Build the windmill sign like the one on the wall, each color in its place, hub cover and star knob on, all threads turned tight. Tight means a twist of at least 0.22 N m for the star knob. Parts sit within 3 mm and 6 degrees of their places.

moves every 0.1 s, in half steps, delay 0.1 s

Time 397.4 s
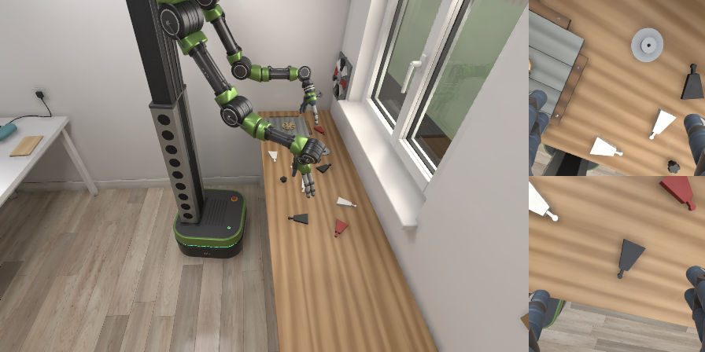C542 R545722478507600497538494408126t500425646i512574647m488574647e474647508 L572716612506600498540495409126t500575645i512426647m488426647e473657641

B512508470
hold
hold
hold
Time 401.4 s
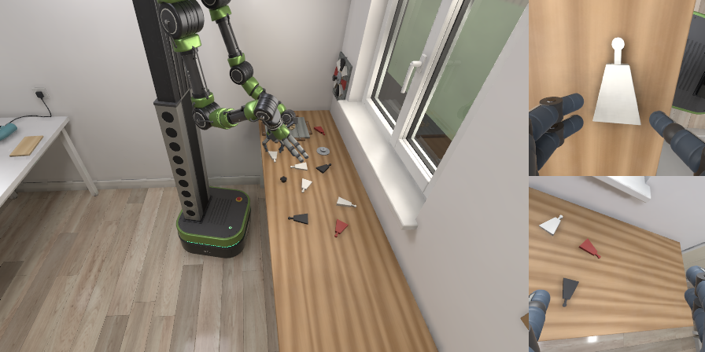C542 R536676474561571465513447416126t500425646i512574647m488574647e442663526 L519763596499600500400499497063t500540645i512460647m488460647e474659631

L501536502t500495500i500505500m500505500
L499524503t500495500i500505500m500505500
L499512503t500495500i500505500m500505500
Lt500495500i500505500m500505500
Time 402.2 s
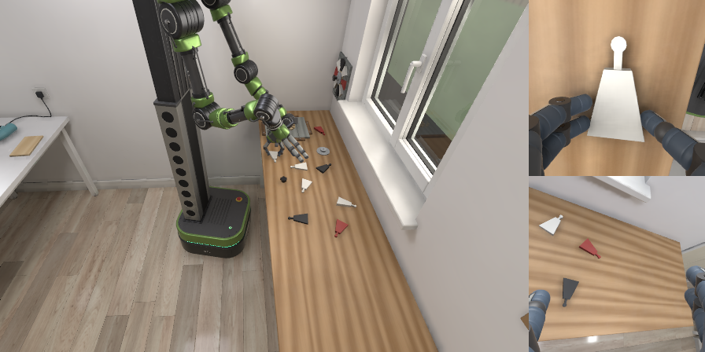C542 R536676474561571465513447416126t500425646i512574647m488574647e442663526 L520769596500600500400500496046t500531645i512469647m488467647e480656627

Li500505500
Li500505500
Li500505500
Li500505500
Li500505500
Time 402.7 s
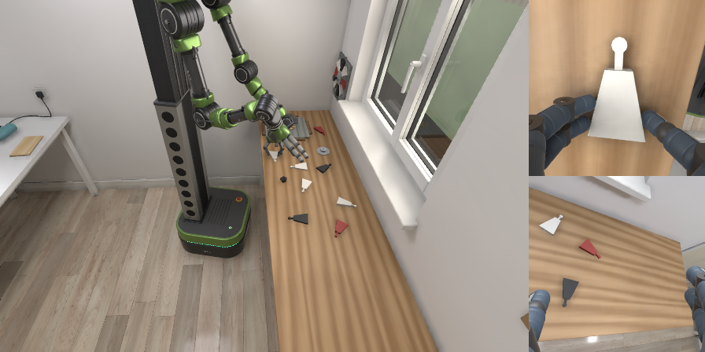C542 R536676474561571465513447416126t500425646i512574647m488574647e442663526 L520769596500600500400500496045t500532645i512472647m488467647e480656627

Li500505500
Lt500497500i500502500m500502500
Lt500493499i500505499m500505499
L492500502t500490498i500507498m500507499
L492494502t500492498
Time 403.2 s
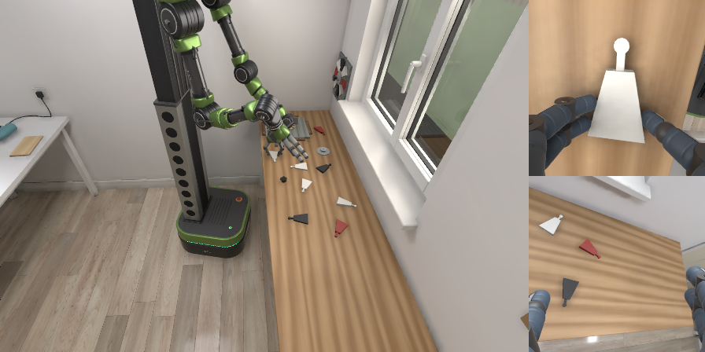C542 R536676474561571465513447416126t500425646i512574647m488574647e442663526 L520769596500600500400500496044t500532646i512473647m488468647e480657627

L495484504t500492498i500508498m500508499
L499462504497502499500
L502440508494504496500
L507422521488518483500
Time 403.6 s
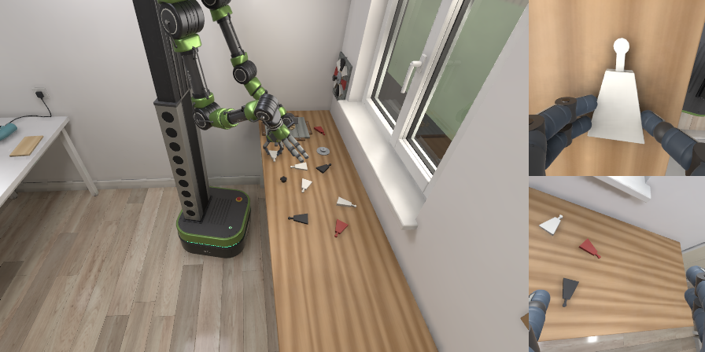C542 R536676474561571465513447416126t500425646i512574647m488574647e442663526 L520767596500600500400500497042t500530645i512474646m488469647e478658629

L514414537482534470500
L526422561478558450500
L539438582476578432500
L549462600482594418500
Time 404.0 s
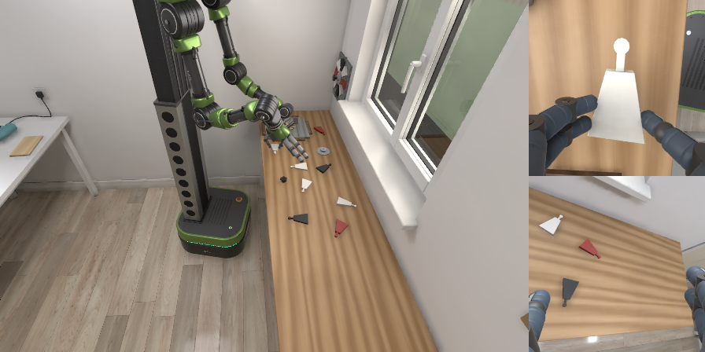C542 R536676474561571465513447416126t500425646i512574647m488574647e442663526 L522755600512599491401512510042t500530645i512474646m488469647e462663638

R499498503 L555482613491604408500
L559492618509606409500
L564498620526606416500
L566498620542602430500
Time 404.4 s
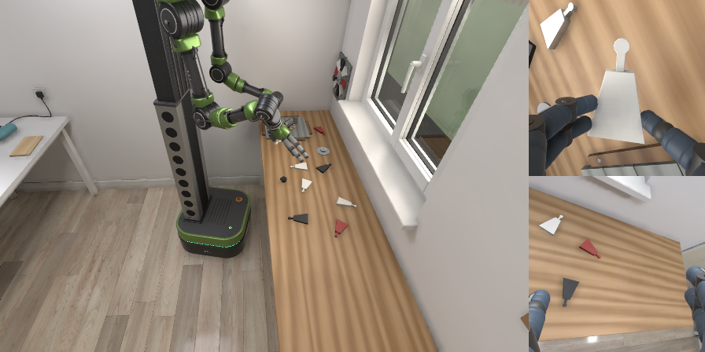C542 R536676474561571465513447416126t500425646i512574647m488574647e442663526 L532751615543585469433553551042t500530645i512474646m488469647e442664647

L568500619557602444500
L569500616571602465500
L573498615581604482500
L577496614588608505500
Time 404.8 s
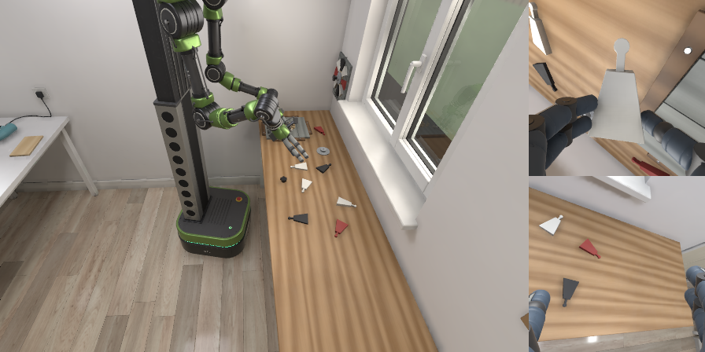C542 R536676474561571465513447416126t500425646i512574647m488574647e442663526 L542750632551577462489550586042t500530645i512474646m488469647e437664646

L577498614590610524500
L573502609584608538500
L567506598574598546500
L552510576556578543500
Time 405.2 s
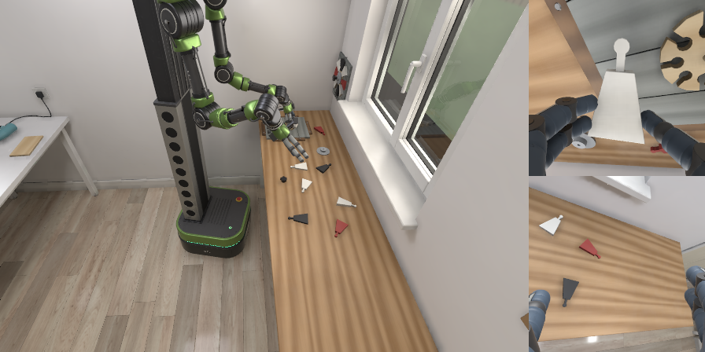C542 R536676474561571465513447416126t500425646i512574647m488574647e442663526 L552751647530592475535514593042t500530645i512474646m488469647e451664646

L536512552538554534500
L517510528522530522500
L506504513
hold
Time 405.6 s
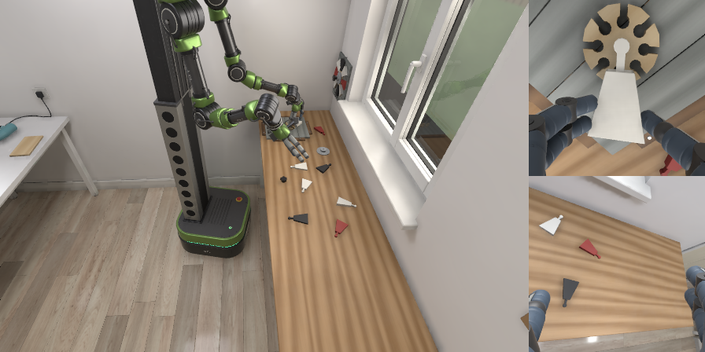C542 R536676474561571465513447416126t500425646i512574647m488574647e442663526 L560753660502600497570501572042t500530645i512474646m488469647e467662646

L498498501502502499500
hold
hold
L503500497
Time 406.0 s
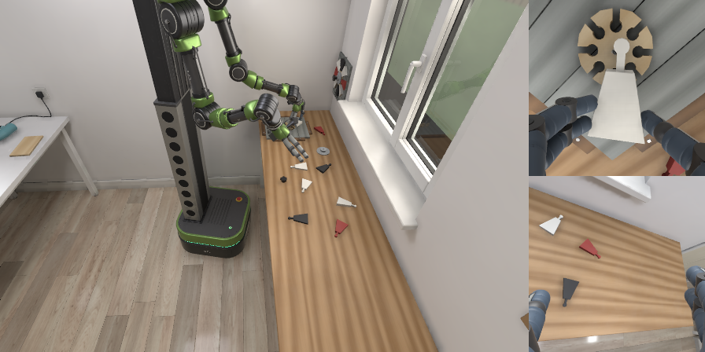C542 R536676474561571465513447416126t500425646i512574647m488574647e442663526 L560753660500600499571501570042t500530645i512474646m488469647e469662646

L507500489500498500500
L518502477
L528504468498496501500
L528516468
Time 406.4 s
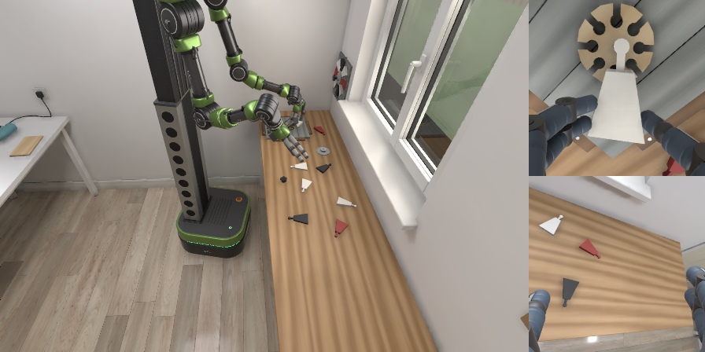C542 R536676474561571465513447416126t500425646i512574647m488574647e442663526 L561753659500600500571500570042t500530645i512474646m488469647e470662646

L521528474498496501500
L512540484
L504544492
L499538496
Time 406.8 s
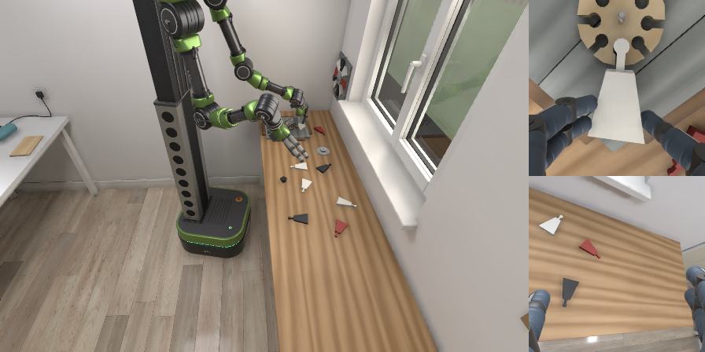C542 R536676474561571465513447416126t500425646i512574647m488574647e442663526 L565757655500600499570501572042t500530645i512474646m488469647e477659645

L497526499499500498500
L498516501
L499510503
L499506503
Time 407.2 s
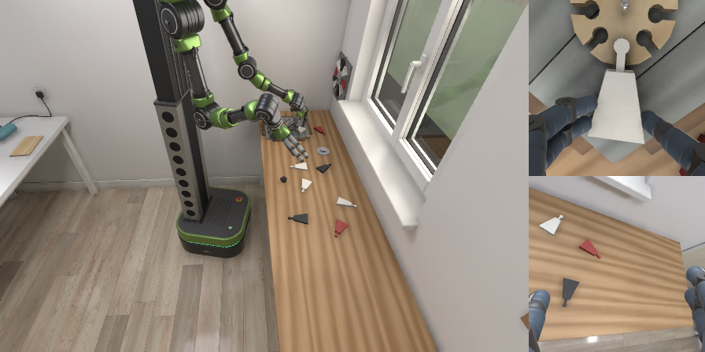C542 R536676474561571465513447416126t500425646i512574647m488574647e442663526 L565762654500600499569501572042t500530645i512474646m488469647e481658644

hold
L500502500
L499502498
L497502499
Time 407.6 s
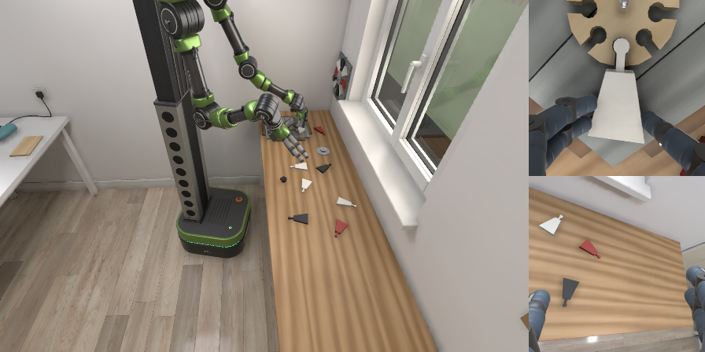C542 R536676474561571465513447416126t500425646i512574647m488574647e442663526 L565763654500600499569501572042t500530645i512474646m488469647e482657644

hold
hold
L498502501
hold
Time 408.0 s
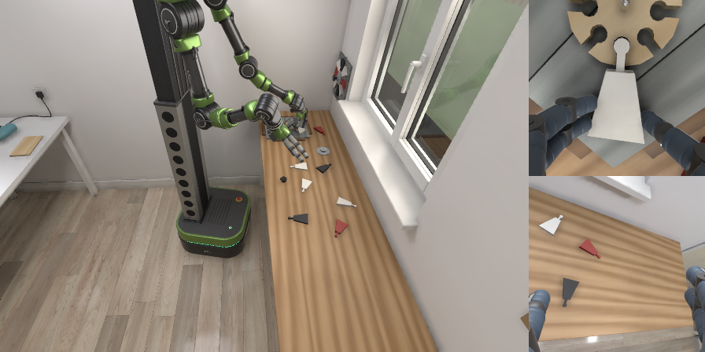C542 R536676474561571465513447416126t500425646i512574647m488574647e442663526 L565764654500600499569501572042t500530645i512474646m488469647e483657644

hold
hold
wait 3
L496496501
hold
